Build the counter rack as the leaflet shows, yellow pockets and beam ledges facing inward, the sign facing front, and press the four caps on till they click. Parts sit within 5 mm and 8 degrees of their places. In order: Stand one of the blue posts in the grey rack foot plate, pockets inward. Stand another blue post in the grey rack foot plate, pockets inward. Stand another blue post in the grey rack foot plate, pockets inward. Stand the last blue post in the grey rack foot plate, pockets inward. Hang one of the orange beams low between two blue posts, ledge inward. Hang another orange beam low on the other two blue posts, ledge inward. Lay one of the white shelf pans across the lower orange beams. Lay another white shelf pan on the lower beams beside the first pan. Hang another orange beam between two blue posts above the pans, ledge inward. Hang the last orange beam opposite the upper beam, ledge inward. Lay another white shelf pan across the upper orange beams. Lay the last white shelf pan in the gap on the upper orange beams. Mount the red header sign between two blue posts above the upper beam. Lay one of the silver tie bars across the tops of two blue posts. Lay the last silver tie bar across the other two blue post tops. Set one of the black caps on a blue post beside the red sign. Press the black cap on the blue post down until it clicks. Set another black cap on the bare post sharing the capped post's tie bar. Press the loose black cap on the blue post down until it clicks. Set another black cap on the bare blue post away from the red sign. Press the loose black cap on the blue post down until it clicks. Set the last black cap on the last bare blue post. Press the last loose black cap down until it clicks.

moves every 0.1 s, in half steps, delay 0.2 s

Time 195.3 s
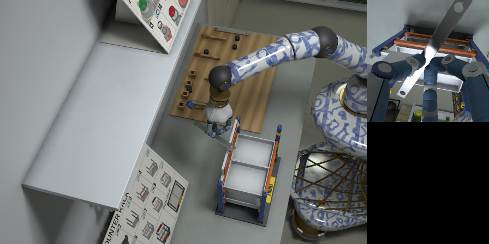C557 R500834455493599487563515576005t500488648i508507644m496507645e580771492

R536532407494462502500
R531546430494468502500
R523550462496482501500
R516544484498494501500
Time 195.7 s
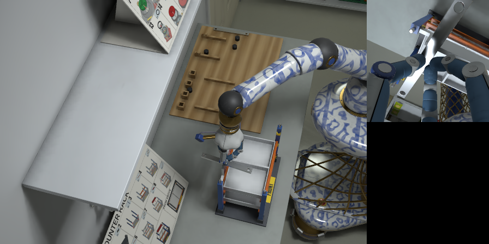C557 R507838431495598482538518591004t500488648i508507644m496507645e580775484

R509524495498498501500
hold
hold
hold
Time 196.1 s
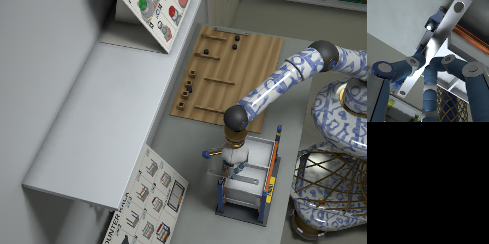C557 R511847425496598480530520593004t500488648i508507644m496507645e580775483

R510498492498500501500
R520496485496502501500
R525496481
R525498481498500501500
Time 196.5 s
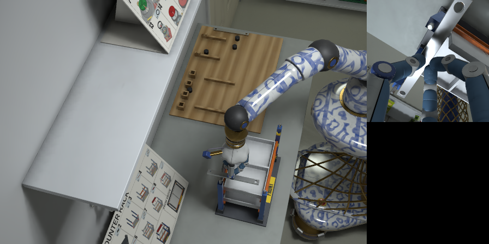C557 R512847425496598480530521593004t500488648i508507644m496507645e581774483

R523502481498500501500
R520502485
R511500490
hold
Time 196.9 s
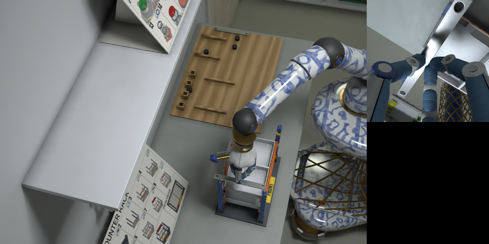C557 R516846421495597478530522593004t500488648i508507644m496507645e584771483

hold
hold
hold
R498502501
R498506501500498500500
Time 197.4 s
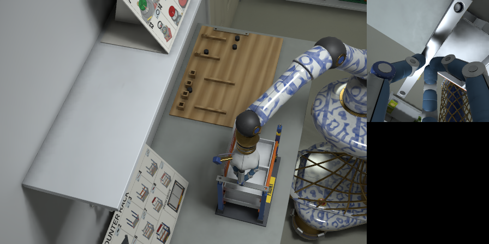C557 R518847419495597478530523593004t500488648i508507644m496507645e585771482

R498508501
R500508500
R500508500501500502500
R502508499
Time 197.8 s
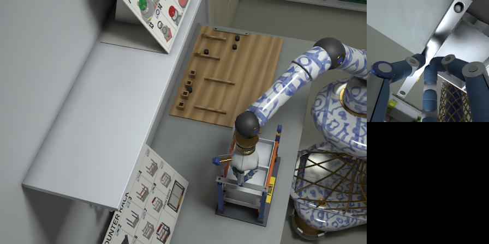C557 R518848419495597478530523593004t500488648i508507644m496507645e584771482

R502508499501500502500
R500508500501500502500
R500510500501500502500
R500510500501500502500
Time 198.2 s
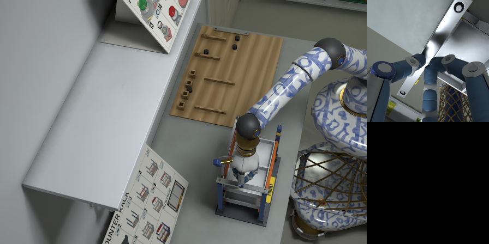C557 R518850419494597478529522593004t500488648i508507644m496507645e584771482

R500508500
R501508502499500503500
hold
R500500500501500502500
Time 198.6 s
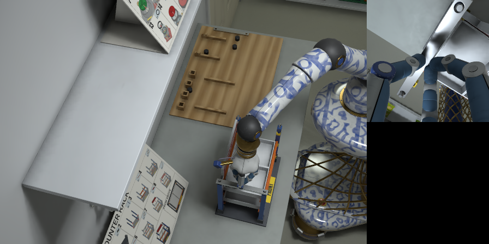C557 R518852419493597479529522593004t500488648i508507644m496507645e584771481

hold
hold
R501500502
Ri493494496m509491493
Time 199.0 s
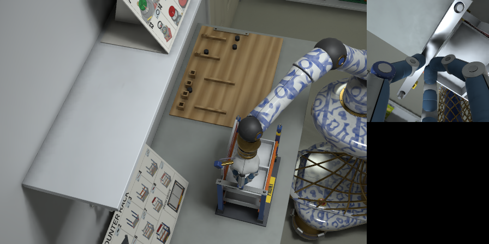C557 R518853419492597479529523593004t500488648i508507644m496507645e585771481

Rt500507495i498497498m503495496
Rt500496498i507502502m492501500
Rt500488499i513505503m484506501
Rt500487500i513505503m482506502
Rm488505502
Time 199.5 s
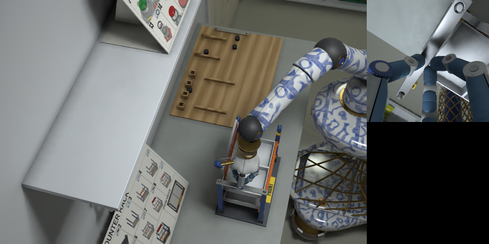C557 R518853419492597479529523593009t500486646i511507644m493507645e585771481

Rm495502501
Rt500499500i501501500
R500496500t500501500
R500482500t500501500
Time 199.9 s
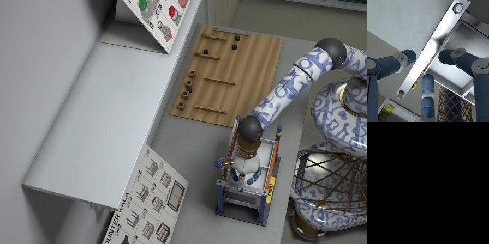C557 R518853419492597479529523593034t500474646i522512647m478512647e585771481

R500468500
R503462501
R500464500
R500476500
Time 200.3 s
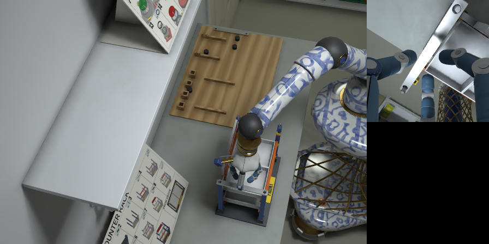C557 R518848419492597479529523593034t500475646i521512646m478512647e586770482

hold
hold
hold
B500497500
B500488500
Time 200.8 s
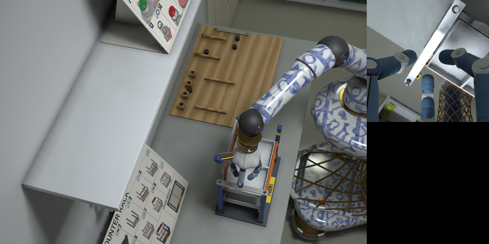C557 R518844419492597479529523593034t500475646i521512646m478512647e586769482

B500475500
B500462500
B501453500
B501447501
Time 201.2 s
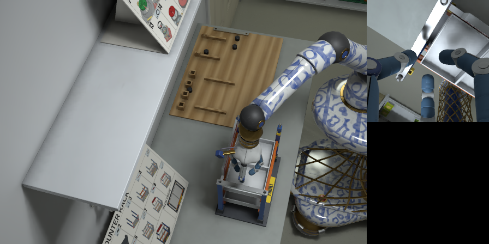C557 R520844426492597479529522593034t500475646i521512646m478512647e588769487

B501445501
B500445500
B500449500
B500457500
